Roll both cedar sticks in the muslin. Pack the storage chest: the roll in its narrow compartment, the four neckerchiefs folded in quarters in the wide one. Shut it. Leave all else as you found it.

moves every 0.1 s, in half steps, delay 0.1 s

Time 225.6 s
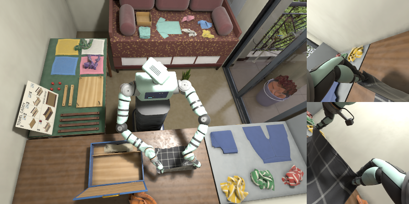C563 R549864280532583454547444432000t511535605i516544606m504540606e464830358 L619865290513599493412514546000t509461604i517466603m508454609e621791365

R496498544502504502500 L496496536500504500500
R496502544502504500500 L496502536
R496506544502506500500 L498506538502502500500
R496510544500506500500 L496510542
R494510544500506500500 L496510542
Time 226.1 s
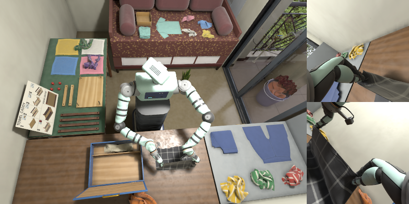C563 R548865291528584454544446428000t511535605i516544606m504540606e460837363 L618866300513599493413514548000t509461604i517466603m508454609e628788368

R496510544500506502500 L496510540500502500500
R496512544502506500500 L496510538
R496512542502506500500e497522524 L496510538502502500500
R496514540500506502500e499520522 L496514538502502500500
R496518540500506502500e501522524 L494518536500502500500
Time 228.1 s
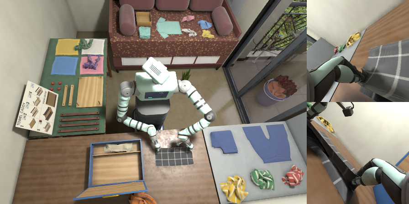C563 R545887324518587453531450419000t511535605i516544606m504540606e460859391 L615887330512599493416514552000t509461604i517466603m508454609e636796374

hold
hold
R498500502 L500498506
R498504502 L500500508e508510506
R500504500 L499500510e509516511
R500504500 L501500510e509516511
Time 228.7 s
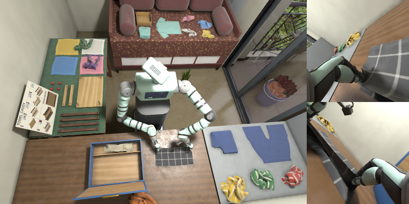C563 R545888324518587454531450419000t511535605i516544606m504540606e460860391 L615888331512599493416514552000t509461604i517466603m508454609e637797375

R498502502 L499502510e509514511
R498504502 L499502510e508514508
hold
hold
hold
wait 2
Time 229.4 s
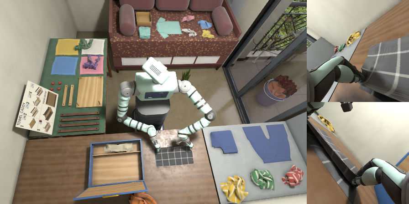C563 R545890324518587453531450419000t511535605i516544606m504540606e460860391 L615889333512599493416514552000t509461604i517466603m508454609e639800377

Rt503516494i501489495m500497497 Lt505488496i499501499m496510494
Rt502502498i502500499m499507499 Lt504503499i500490502m496500496
Rt502490499i502510500m500512500 Lt505512501i502480503m497490497
Rt501487499i501513500m500516501 Lt505515500i501481503m498489497
Rt501487499i500510499m500512500 Lt505521501i500487502m499489498
Rt500493500i500504500m500506500 Lt501511500i500492500m499495499
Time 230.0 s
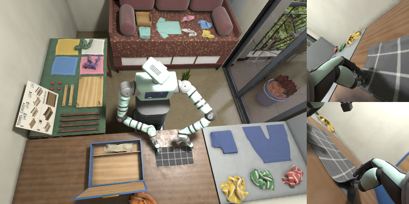C563 R545890324517587453531450419014t513527604i518554606m504553606e460860391 L616889333512599493416514552013t513472605i518448605m504445606e639800377

Rm500501500 Lt500505500i500495500
Lm500501500
Rm500499500
Rt500501500
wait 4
L496498502
hold
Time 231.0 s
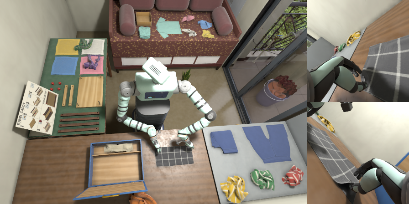C563 R545890324517587454531450419020t513523604i518556606m503556606e460860391 L615889333512599493416514553025t513480604i518443605m503442605e639801377

hold
R498498504 L496496498502500504500
R496498508 L492496496506500508500
R495496512 L486496491509500515500
R495496514 L483494487511500519500
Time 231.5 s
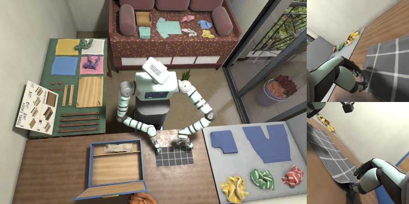C563 R544890325518587454531450419020t513523604i518556606m503556606e459860392 L614889332507600496415508553025t513480604i518442605m503442605e639800377

R493498516 L485496487513500521500
R493498516 L487498487511500521500
R493496518 L488504493507500514500
R491496522 L494510500
R491496520 L502512504
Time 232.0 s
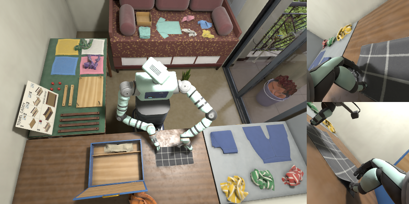C563 R543890329518587454531450419020t513523604i518556606m503556606e458861394 L610890329492600505416490553025t513480604i518442605m503442605e640799378

R493496516e492500504 L506510508
R495494514e492498502 L511504513
R495494512 L515498517
R495496512 L515496519
R495494512 L517498519
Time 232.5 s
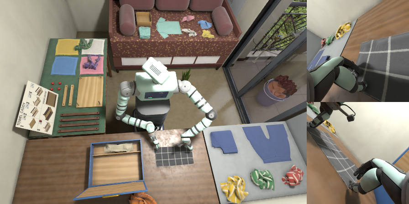C563 R541889333518587454531450419020t513523604i518556606m503556606e455861397 L613892332491599505416490553025t513480604i518442605m503442605e642800380

R495494510 L515498517
R495494510 L515496517
R496492508502498500500 L515496517
R496490508504496500500 L517496517
R496488506506494502500 L517496517
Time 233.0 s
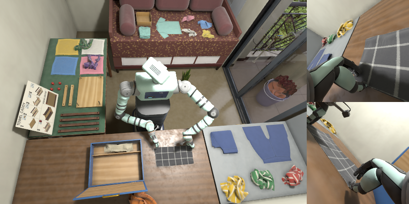C563 R540888335518587455532451419020t513523604i518556606m503556606e454861398 L618892336491599505416490553025t513480604i518442605m503442605e646799384

R498486504508492502500 L515496517
R498486504508492502500 L515496517
R496486504506492504500 L513494517
R498482504506490504500 L507486512498504498500
R498480502506488502500 L504480508498508496500
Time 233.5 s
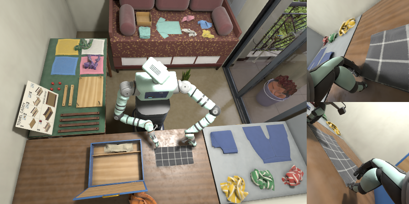C563 R540885336518591462539458418020t513523604i518556606m503556606e451859394 L622892341492600505416490553025t513480604i518442605m503442605e649797388

R498480500506488502500 L500476506496508494500
R498480498506488502500 L498474506496508494500
R498478498506488502500 L498474504496508494500
R498480500506488502500 L498474504496508494500e502484500
R498482500504490502500e490480471 L498478506496506496500
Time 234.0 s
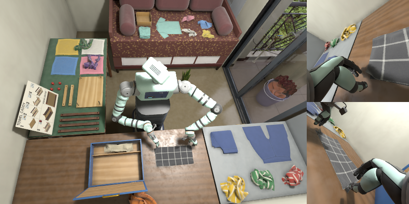C563 R540880336520593469550463421020t513523604i518556606m503556606e447855387 L623885342497600502420497560025t513480604i518442605m503442605e651793390

R498484500502492502500 L498482504496506496500
R500488500502494502500 L498486502
R500494502 L498490504500502498500
R498494502
hold
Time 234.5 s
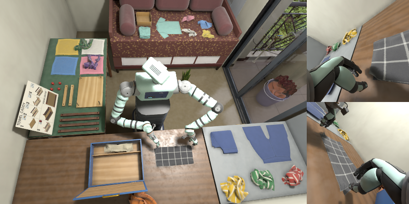C563 R540878336520594472555466424020t513523604i518556606m503556606e446852384 L622882342500600500422500563025t513480604i518442605m503442605e652792391

hold
hold
R504494498502496500500t500495500i500505500m500505500 L494494502498508500500t500504500i500495500m500496500
R508492494502494502500t500493500i500506500m500507500 L490488501498516500500
R513488491502492502500 L484484503500524500500
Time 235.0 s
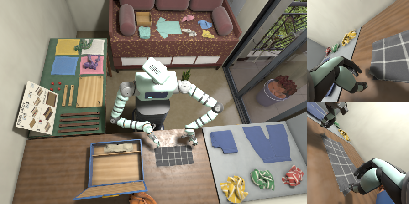C563 R541877335520594473557467425028t513520604i518560606m503560606e447851382 L621881342500600500426500568030t513482604i518439605m503439605e652791391

R517484489504490502500 L480482503500532500500
R519484487504488504500 L480480503500536500500m500499500
R519484487504488504500 L478478505500536500500
R519482489504488504500 L478480505500534500500
R517482489504488504500 L478480503500534502500
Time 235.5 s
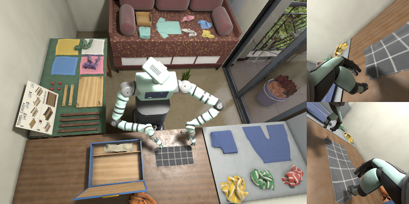C563 R546874332519596478565471429033t513516604i518562606m503563606e449846375 L616877343501600500449500586033t513483604i518438605m503438605e654789395

R517484487504488502500 L480480503500534502500e503482510
R519484487504488502500 L478480505500536500500
R519482487504488504500 L478478503500536500500
R517482487504488504500 L478480505500534500500
R517482487504488504500 L480480505500534500500
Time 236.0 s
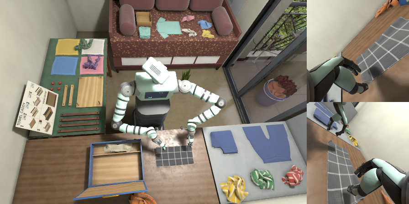C563 R551870328517597484574476437033t513516604i518562606m503563606e453839367 L611872343501600500481500598033t513483604i518438605m503438605e656784398

R519482487504488502500 L480478503500534502500
R519484487502488502500 L478478503500534502500
R517484489502488504500 L478480503500536500500
R519484489504488504500 L478480503500536500500
R519484489504488504500 L476482505500534502500e498482498
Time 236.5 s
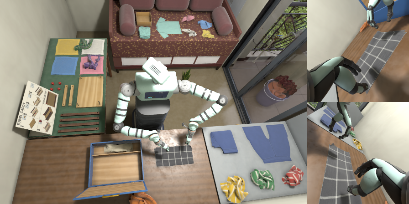C563 R556866324515598489581481445033t513516604i518562606m503563606e458831360 L605868344501600500515500599033t513483604i518438605m503438605e657780401

R521488489502490502500 L476486505500534502500e490482491
R521490491502490502500e525476481 L476490505500536500500
R520490493502490504500 L474490505500536500500
R522490493502490504500 L474490505500534500500
R522492493502490502500 L476492505500534500500
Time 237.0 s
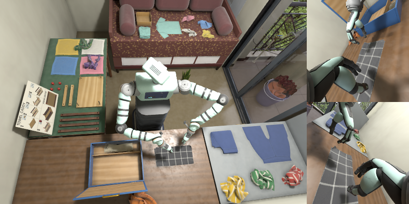C563 R563864321512599493587486453033t513516604i518562606m503563606e465825354 L599865344500600500547500588033t513483604i518438605m503438605e656775400

R523494491500490502500 L474492507500534502500
R523492491500490504500 L472492506500534502500
R522492493502490504500 L474492505500534500500
R522492493502492502500 L474492505500534500500
R522490493500492502500 L474492505500536500500
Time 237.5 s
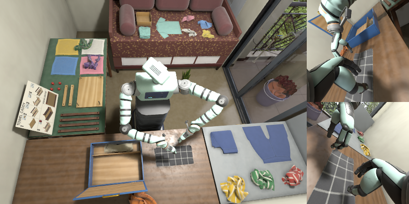C563 R570863319509599496592490462033t513516604i518562606m503563606e475819352 L591863345499600499575501566033t513483604i518438605m503438605e649767392

R522492493500490504500 L474492505500536500500
R522492493502490504500 L474490505500534500500
R522492493502490504500 L474490507500534500500
R522492493500490502500 L474492505500534500500e450478463
R522492493500490502500 L474492505502534500500e456486468
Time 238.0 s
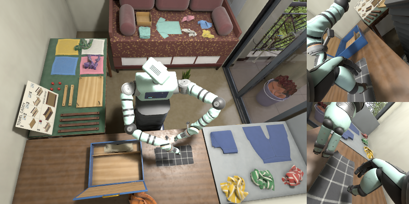C563 R577862316506600498596494471033t513516604i518562606m503563606e485816351 L584862346498600499593502537033t513483604i518438605m503438605e636758382

R522490493500490502500 L474492507502534500500e465492474
R518492495500492502500 L478492505500530500500e471496478
R514494497500494502500 L484494505500522500500e477500483
R508494498500496502500 L488494503500516500500
R504496500 L490496503500510500500
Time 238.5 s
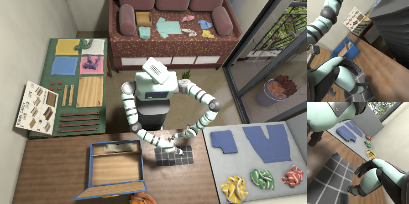C563 R582861314504600499598496479033t513516604i518562606m503563606e493814353 L580861347498600500599502512033t513483604i518438605m503438605e629756377

R500496500500500500500
L496496502
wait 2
R498498504 L498498502
R498508502e504516500 L498508502e502514496
R498524502e504542498 L498524502e506530492
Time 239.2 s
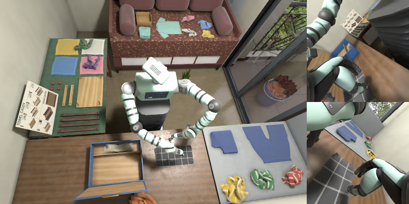C563 R583861314504600499598496479033t513516604i518562606m503563606e494815353 L579861347498600500599502511033t513483604i518438605m503438605e628757377

R498540502502500500500e502562496 L498538500e509544490
R498548500e500568494 L498548500e509554486
R498548500e498566492 L498550500502502500500e509554486
R498540502e497560490 L498540502e509546488
R498536504e497556488 L498534504e509542490
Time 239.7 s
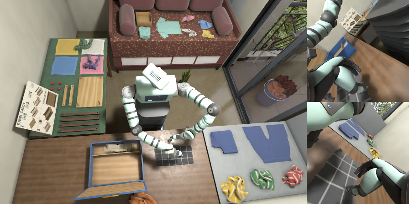C563 R583874314503600501598497479033t513516604i518562606m503563606e493832351 L579874347498600501599502510033t513483604i518438605m503438605e631770374

R498536504e497556488 L498534504e509542490
R498534504e497554486 L498534502e509542490
R498532502e495552484 L498534500e510542493
R496526500e495552482 L500530502498500500500e512538495
R498512502498500500500e495546482 L498516502e510526501
